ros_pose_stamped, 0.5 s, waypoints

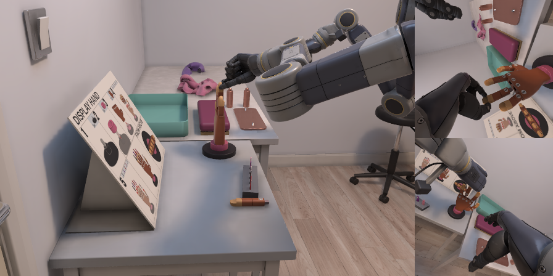R 401 -302 221, 19 5 -98, 95 25 20, 96, tips 15 -12 123, 21 106 124, 4 106 125, -13 107 122, -28 104 102. L 578 -131 226, 81 34 -47, -39 92 0, 6, tips 15 -32 124, 15 -61 125, 7 -45 62, -10 -43 56, -22 -42 50. Base. Camera 273 883 494, 30 -87 -38, -94 -33 0
right_pose: {position: {x: 0.4011, y: -0.3016, z: 0.2205}, orientation: {x: 0.608, y: 0.788, z: 0.079, w: 0.059}}
right_gripper: {position: 0.0960}
right_thumb: {thumb_x: 0.0150, thumb_y: -0.0120, thumb_z: 0.1231}
right_index: {index_x: 0.0211, index_y: 0.1057, index_z: 0.1242}
right_middle: {middle_x: 0.0040, middle_y: 0.1063, middle_z: 0.1253}
right_ring: {ring_x: -0.0125, ring_y: 0.1067, ring_z: 0.1216}
right_little: {little_x: -0.0281, little_y: 0.1044, little_z: 0.1022}
left_pose: {position: {x: 0.5776, y: -0.1311, z: 0.2256}, orientation: {x: -0.170, y: 0.841, z: 0.103, w: 0.504}}
left_gripper: {position: 0.0064}
left_thumb: {thumb_x: 0.0151, thumb_y: -0.0316, thumb_z: 0.1240}
left_index: {index_x: 0.0155, index_y: -0.0607, index_z: 0.1252}
left_middle: {middle_x: 0.0067, middle_y: -0.0453, middle_z: 0.0621}
left_ring: {ring_x: -0.0100, ring_y: -0.0434, ring_z: 0.0556}
left_little: {little_x: -0.0220, little_y: -0.0420, little_z: 0.0504}
base: {forward: 0.0000, left: 0.0000, turn_left: 0.000}

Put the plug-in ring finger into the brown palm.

right_pose: {position: {x: 0.4011, y: -0.3016, z: 0.2206}, orientation: {x: 0.608, y: 0.788, z: 0.079, w: 0.059}}
left_pose: {position: {x: 0.5775, y: -0.1294, z: 0.2145}, orientation: {x: -0.176, y: 0.841, z: 0.101, w: 0.502}}
left_gripper: {position: 0.0000}
left_thumb: {thumb_x: 0.0160, thumb_y: -0.0419, thumb_z: 0.1212}
left_index: {index_x: 0.0169, index_y: -0.0504, index_z: 0.1220}
left_middle: {middle_x: 0.0066, middle_y: -0.0454, middle_z: 0.0622}
left_ring: {ring_x: -0.0103, ring_y: -0.0428, ring_z: 0.0558}
left_little: {little_x: -0.0217, little_y: -0.0420, little_z: 0.0503}
base: {forward: 0.0000, left: 0.0001, turn_left: 0.000}
